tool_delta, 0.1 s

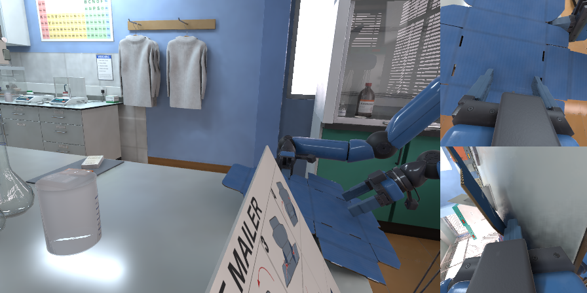R 226 342 793, -24 38 -90, 10 93 36, 0. L 386 341 672, -76 62 20, 26 0 97, 84. Base. Camera 1167, 1 26 96, 100 -3 0

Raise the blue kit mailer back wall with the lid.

R500500500500500500501 L525499511500500500500 B500500500
